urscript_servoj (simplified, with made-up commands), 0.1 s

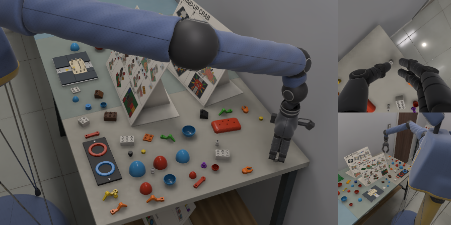R joints 92 70 -124 67 -62 13 -113, 664 -858 858, -1 1 -100, -92 -39 1, 18, tips 0 -21 176, 15 20 178, -15 19 178. Torso joints 822. Base. Camera -405 -1341 1999, 55 51 -66, 68 -73 1
servoj([1.6114, 1.2188, -2.1584, 1.1607, -1.0744, 0.2306, -1.9801])
rq_move(225)
set_thumb([0.000, -0.021, 0.176])
set_index([0.015, 0.020, 0.178])
set_middle([-0.015, 0.019, 0.178])
set_torso([0.822])
set_base([0.000, 0.000, 0.0000])

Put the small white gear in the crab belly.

servoj([1.5945, 1.2092, -2.1559, 1.1494, -1.0539, 0.2257, -1.9809])
rq_move(224)
set_thumb([0.000, -0.022, 0.177])
